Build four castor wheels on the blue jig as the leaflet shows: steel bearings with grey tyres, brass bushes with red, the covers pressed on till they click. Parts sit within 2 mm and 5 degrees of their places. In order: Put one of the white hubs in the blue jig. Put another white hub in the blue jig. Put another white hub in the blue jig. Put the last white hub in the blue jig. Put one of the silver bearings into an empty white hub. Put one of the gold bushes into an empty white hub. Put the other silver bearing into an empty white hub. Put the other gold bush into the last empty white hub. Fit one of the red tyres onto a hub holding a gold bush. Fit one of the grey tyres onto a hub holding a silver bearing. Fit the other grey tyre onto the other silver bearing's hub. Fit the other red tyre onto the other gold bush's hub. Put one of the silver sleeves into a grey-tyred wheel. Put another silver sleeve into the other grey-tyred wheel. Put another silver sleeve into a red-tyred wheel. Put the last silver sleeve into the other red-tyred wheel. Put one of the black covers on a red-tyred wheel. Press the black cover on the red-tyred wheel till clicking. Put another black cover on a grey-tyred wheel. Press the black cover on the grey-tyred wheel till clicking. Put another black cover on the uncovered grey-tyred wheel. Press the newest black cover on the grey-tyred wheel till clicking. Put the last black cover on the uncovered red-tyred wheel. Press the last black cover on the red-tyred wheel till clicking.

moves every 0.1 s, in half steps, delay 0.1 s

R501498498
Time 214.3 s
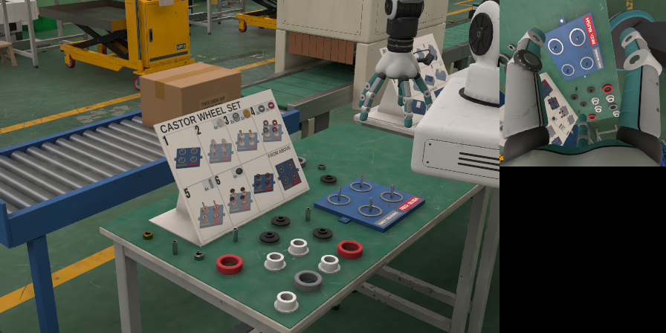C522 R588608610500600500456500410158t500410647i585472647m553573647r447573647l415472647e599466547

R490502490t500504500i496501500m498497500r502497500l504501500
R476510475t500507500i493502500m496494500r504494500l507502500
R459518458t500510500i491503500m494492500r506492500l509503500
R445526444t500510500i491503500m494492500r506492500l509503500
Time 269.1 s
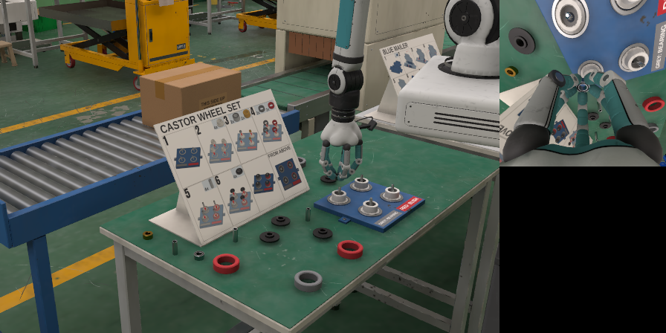C522 R559654618500600500456500410020t500484647i516495647m511515647r489515646l483494646e568491606

R503504490
hold
hold
hold
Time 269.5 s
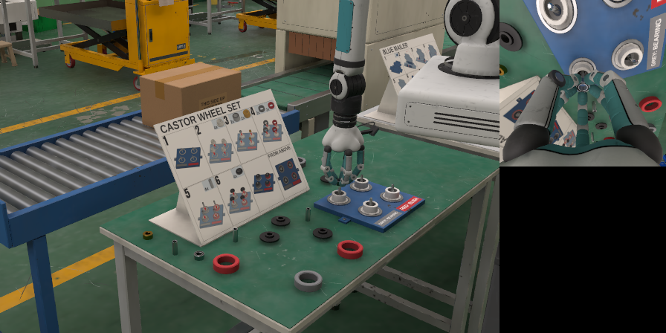C522 R560656615500600500456500410020t500484647i516495647m511515647r489515646l483494646e567492606

hold
hold
R502500501
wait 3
R501504498t500506497i493502496m497493496r505494496l506503496
R501512498t500505498i494501497m498494497r504495497l505503498
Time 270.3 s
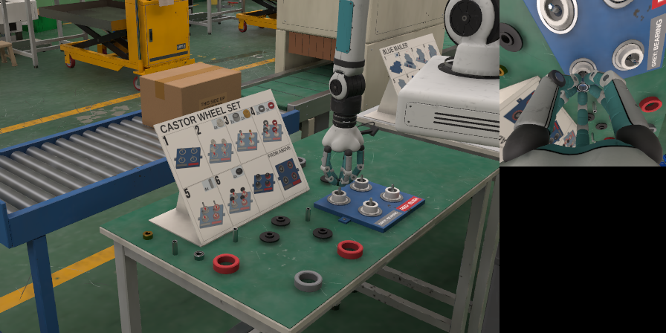C522 R560656615500600500456500410020t500484647i516495647m511515647r489515646l483494646e567492606

R501520498t500504498i495501498m498495498l504502498
R502524501i496502498m498496498r502496498l503501499
R503522500t500504498
R501514498t500503498i496502498m498497498
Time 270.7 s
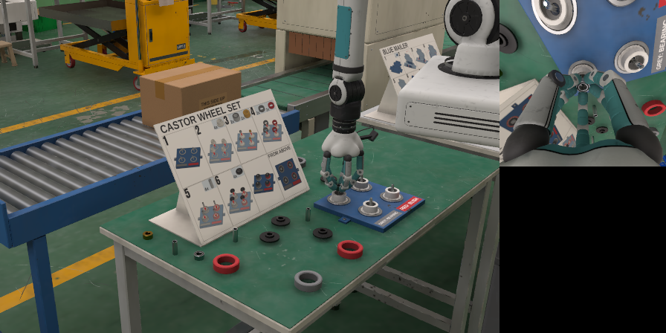C522 R560660615500600500456500410020t500483647i517494647m512515647r489515647l483495646e565496608

R501506498t500503499l502501499
Rr502497499l502500499
Ri497501499m498497499
hold
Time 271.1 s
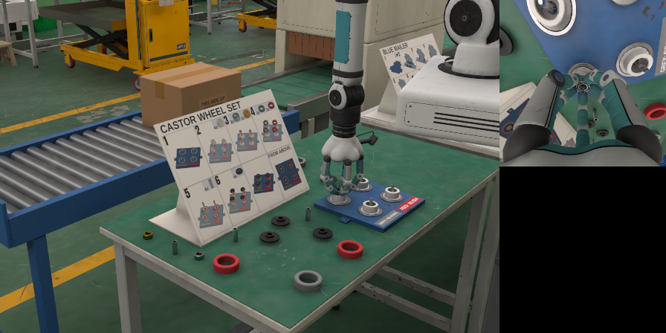C522 R560663615500600500456500410021t500483647i517494647m511515647r489516647l482494647e565498609

Rt500499500i501500500m501501500r499501500l499500500
hold
hold
Rt500499500i501500500r499501500l499500500
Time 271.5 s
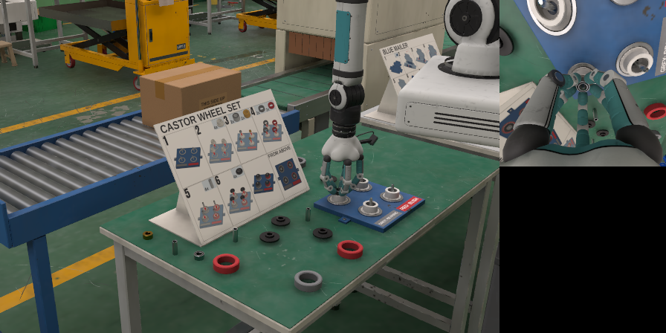C522 R560663615500600500456500410023t500482648i517494647m512516647r488517647l481494647e565498609

Rm501501500
Rt500499500
Rt500499500
Rt500499500r500501500
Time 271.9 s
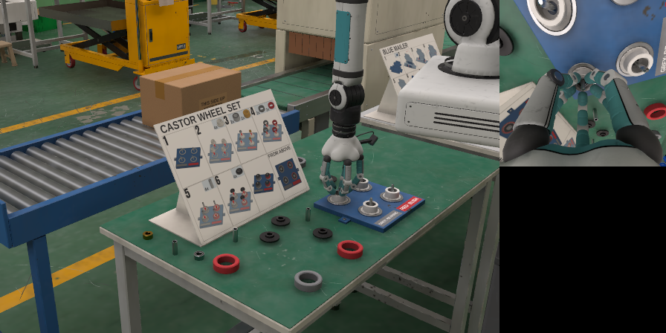C522 R560663615500600500456500410025t500481648i518494647m513517647r487517647l481494647e565498609

Rt500499500
Rt500499500i501499500m500501500l499500500
Rt500499500r499501500
Rt500499500
Ri501500500m501501500l499499500
R502494501t500499499i502500500m500499500r501499500
R502476501t500496499i505499500m502502500r499501500l497499500
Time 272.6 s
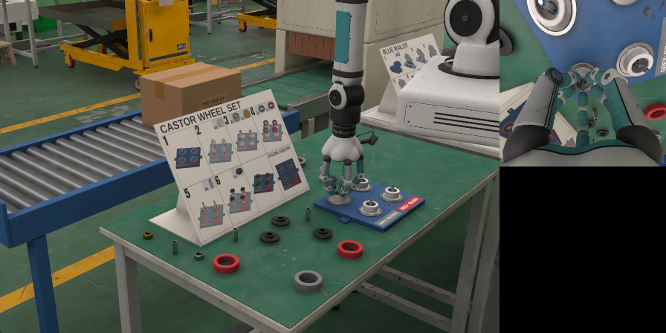C522 R560663615500600500456500410029t500479648i519493647m513518647r486519647l480494647e565498609

R501458508t500493500i508498500m503505500r497504500l493498500
R497458542499500502500t500492500i509497500m504507500r495506500l492497500
R490470578496502502500t500494500l494498500
R487484598495502503500m502503500
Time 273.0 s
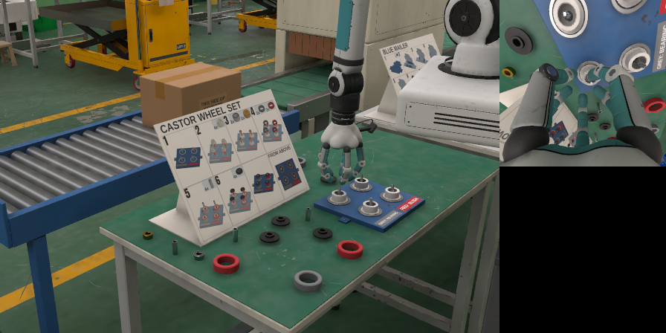C522 R559655622500600500456499410040t500472647i527491647m516523647r484523647l473491647e568492607

R487494604496502505500
R484498601496502505500
R477500600496502505500
R464504594496502505500
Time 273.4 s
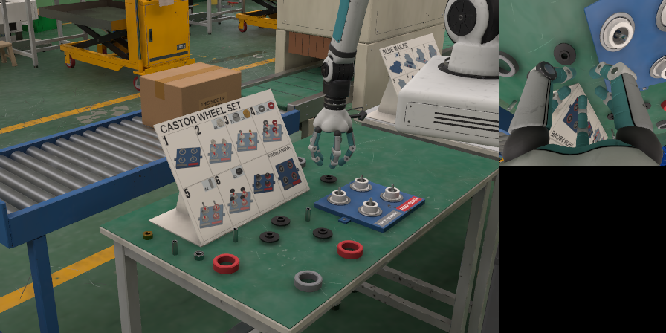C522 R555654645496600496455494411045t500470647i529490647m518525647r482524647l471491647e575495613

R453508586496502505500
R446516562497502503500
R448524538499502502500
R463526516
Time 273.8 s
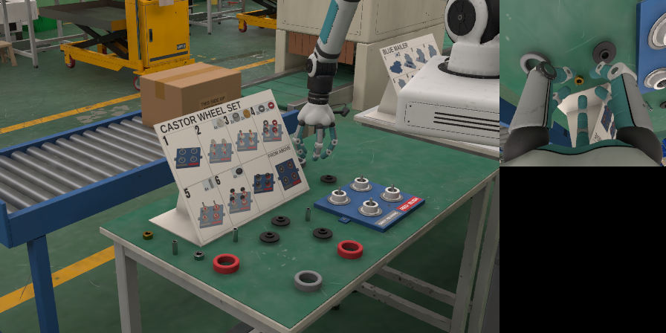C522 R544657661494600492453490412045t500470647i529490647m518525647r482525647l471491647e574506619

R482522506500500503500
R494512501
hold
hold
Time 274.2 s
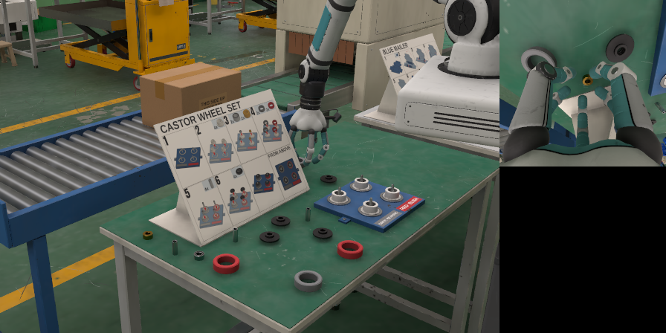C522 R540661663493599492453489412045t500470647i529490647m518525647r482525647l471491647e571513620

hold
hold
R495510491
R488522483
R490532484
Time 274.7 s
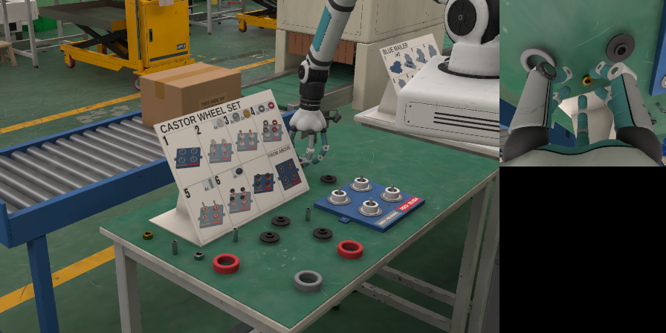C522 R540662663493599492454490412045t500470647i529490647m518525647r482525647l471491647e571513620

R496534492
R498530496
R498520499
R501508498
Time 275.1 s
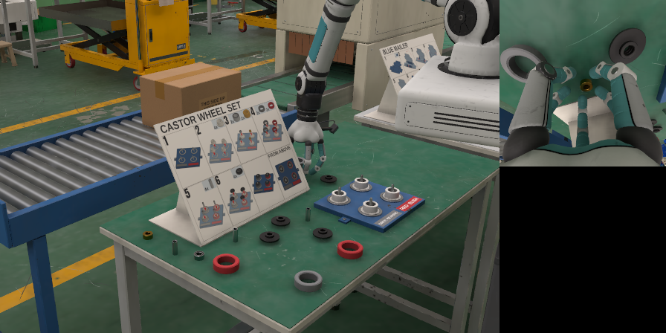C522 R538670661493599492453490412045t500470647i529490647m518525647r482525647l471491647e569519621

hold
hold
hold
R502500501503500497500t500504500i496501500m498497500r503496500l503501500
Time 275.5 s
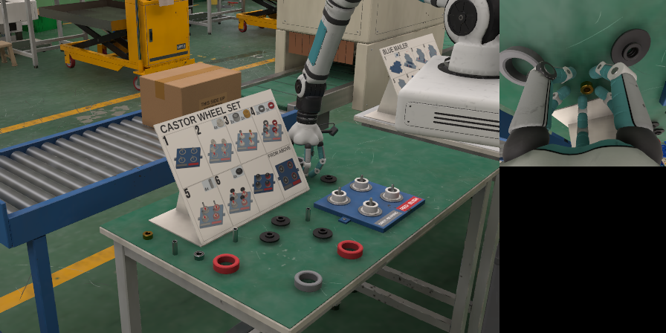C522 R538671661493599492453490412045t500470647i529490647m518525647r482525647l471491647e568520621

R505500504507500495500t500505500i495502500m497495500r504495500l505502500
R505500507508500494500t500505500i495502500
R506498508508500494500m499499500r502498499
R506500508508500494500t500503499i496501498m497496498r504495497l504501498
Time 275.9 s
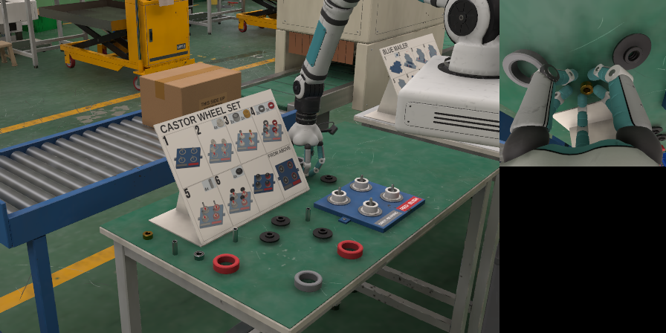C522 R539671662497600496453495412036t500475647i525492647m516521647r484521648l475492647e567520620

R505500507507500495500t500505497i492502496m494493496r507492495l507502496
Ri493502496m494493496l507502496
R501500498501500498500t500505498i493502497m494494496r506494497l506502497
R501498498m497497498l504501499
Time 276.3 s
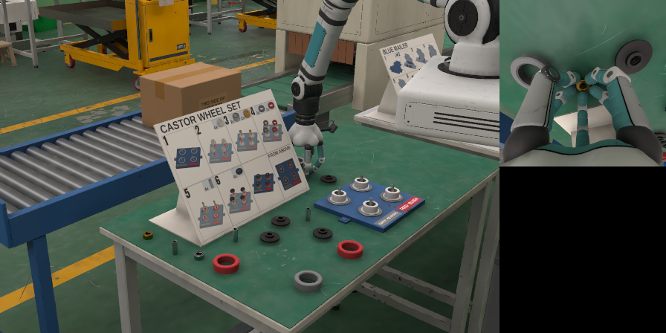C522 R540671664500600500453500412022t500479644i518494644m512515644r490514643l482494643e567520620

Ri497501499m498498499r502498499l502501500
Rt500500501i499501500m500500501r501499500l500500501
hold
R501496498
R501478498t500502499i497501499m499498499r502497499l502501499
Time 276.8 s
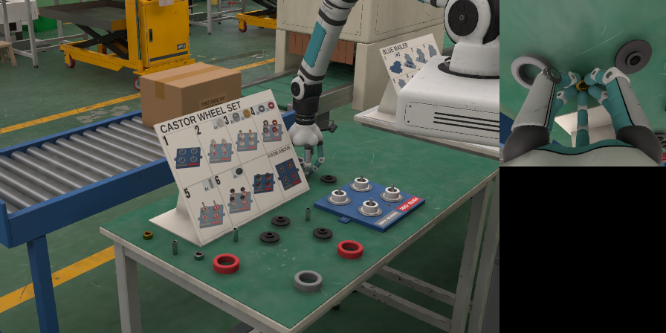C522 R540671664500600500453500412020t500480645i518494644m511514644r490513644l483495644e567520620

R505456497m498498499
R515434489t500503499i497501499m498497499r502498499l503501499
R529426477i497501499m498498499r502498499l503501499
R537446474t500498503i504499504m502504504r498503504l496498504
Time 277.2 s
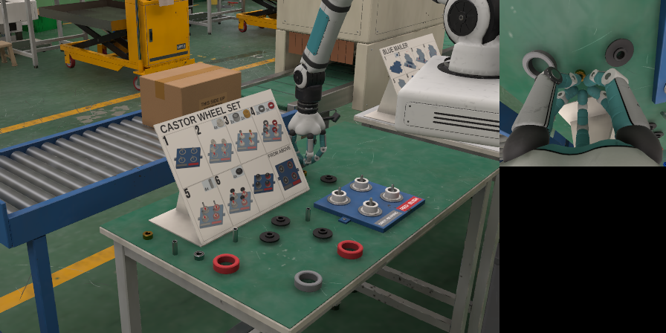C522 R542660662500600500453500412015t500483644i515495643m509512643r492511643l485495643e568512618

R524478483t500500503i502499504m501502504r499502504l497499504
Rt500501502i501500503m501501503r499501503l499499503
Rt500505500i497501501m498497501r502497501l503501501
R501498498500500500500t500506500i495502500m497496500r503496500l504501500
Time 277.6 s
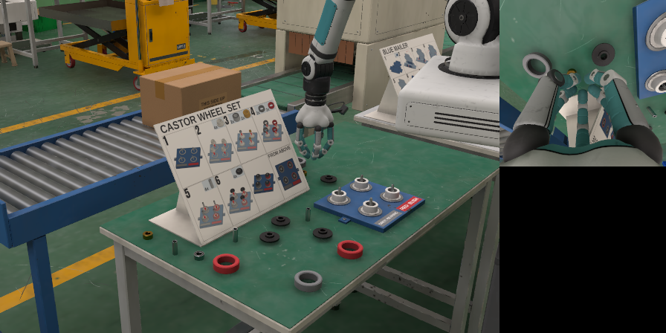C522 R546656659500600500453500412017t500483647i516495647m510514647r491513647l483494646e571504616

Rt500505500i495502500m497496500r503496500l505502500
Rt500505500i495502500m497495500r503495500l505502500
Rt500505500i494502500m497495500r503495500l505502500
Rt500506499i494502499m496495499r505494501l506502499
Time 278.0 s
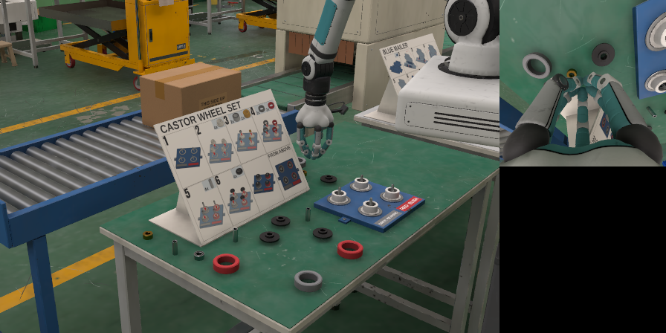C522 R546656659500600500453500412007t500489647i512496648m508510648r494509648l487496647e571504616

R496502502500502500500t500498499i500499499m500501499r501498501l500500499
R483512512500508500500t500493499i504498498m502504498r496505498l497499499
R473520520500514500500t500490499i508497498m504506498r494509496l493498498
R476524519500514500500t500489499i510497499m506508499r491512498l491497499
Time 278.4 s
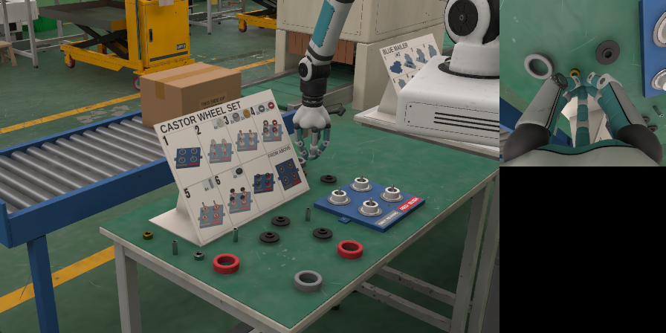C522 R543658661500600500449500414010t500486647i513496647m508511647r493509648l486495647e570506617

R484520513500510500500t500490500i510497500m506508500r493510499l490497500
R492510506
Rr498503500
hold
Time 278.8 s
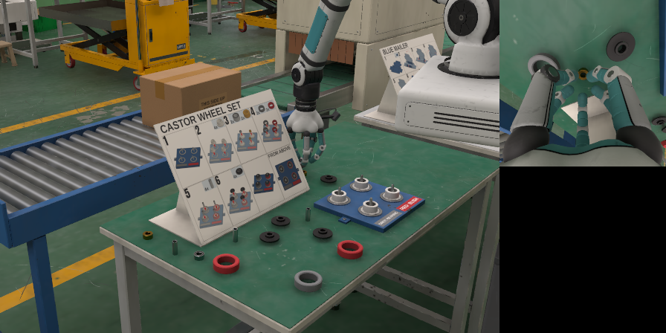C522 R540662664500600500444500417033t500475647i523493646m514519646r486519646l477492647e568512618

hold
R503512497
R503528497
R501534498
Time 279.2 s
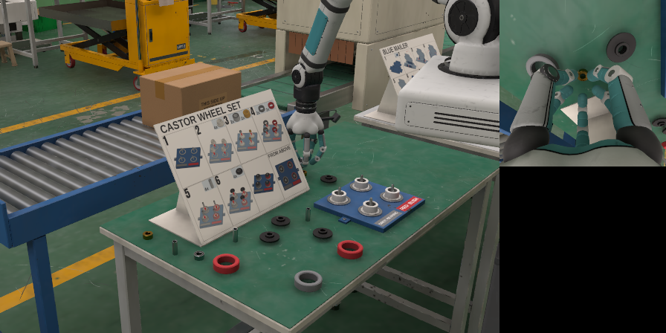C522 R540664664500600500444500417034t500474647i524492646m515520646r485520646l476492647e568513618

R500532500
R503526497
R501518498
R501508498
